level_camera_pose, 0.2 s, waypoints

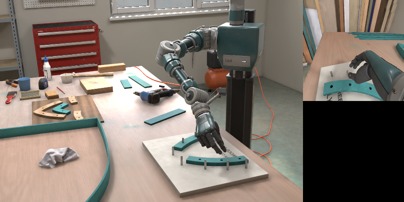R 227 590 1183, 46 83 -30, -30 -16 -94, 17, tips 15 30 125, 24 61 126, 6 64 125, -10 40 66, -21 39 60. Base. Camera 684, -1 32 95, 100 4 0
R557648546546583470470484406017t500500500i500500500m500500500r500500500l500500500 B500500500

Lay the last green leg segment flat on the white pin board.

R556648548543587477476486404048t500485500i500518500m500515500l500500499
